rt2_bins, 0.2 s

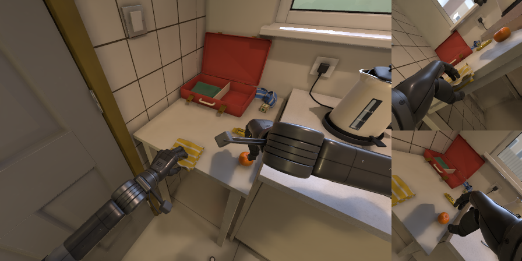R 454 -58 984, 24 1 -97, 97 5 24, 49, tips 15 15 124, 24 79 125, 6 79 125, -10 40 66, -21 39 60. L 459 166 836, 62 -22 -75, -71 24 -66, 38, tips 15 -21 125, 23 -73 125, 6 -74 125, -10 -40 66, -21 -39 60. Base. Head 13 38. Camera 117 20 1337, 71 18 -68, 23 -97 -2

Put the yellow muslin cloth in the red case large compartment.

0 128 128 128 128 128 128 123 128 128 128 128 128 128 128 128 128 128 128 128 128 128 128 131 127 129 133 139 128 152 128 129 128 128 128 128 129 127 128 128 128 128 128 128 128 128 128 128 128 128
